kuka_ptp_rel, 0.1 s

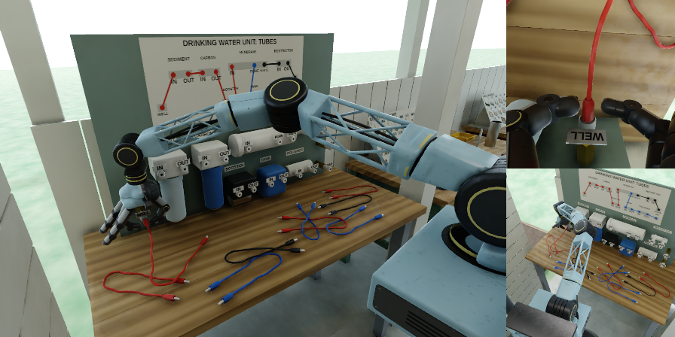R joints -2 75 60 61 -67 70 -25, 865 393 94, 11 -2 -99, 14 99 0, 26, tips 0 -26 158, 30 122 159, 0 23 160, -30 123 158. Torso joints 535. Base. Camera 8 627 636, 71 -58 -39, -64 -76 -3

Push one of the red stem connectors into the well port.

GRIP(21.2)
SET_thumb({thumb_x 0.0, thumb_y 2.7, thumb_z 0.1})
SET_index({index_x 0.0, index_y -1.5, index_z 1.5})
SET_middle({middle_x 0.0, middle_y -3.8, middle_z 0.6})
